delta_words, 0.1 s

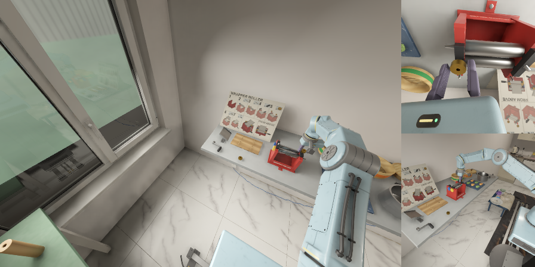R 591 604 518, 0 100 0, -98 0 22, 35. Base. Camera 749, 0 67 74, 100 0 0

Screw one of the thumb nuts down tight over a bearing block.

R near 8 ccw 27 B500500500
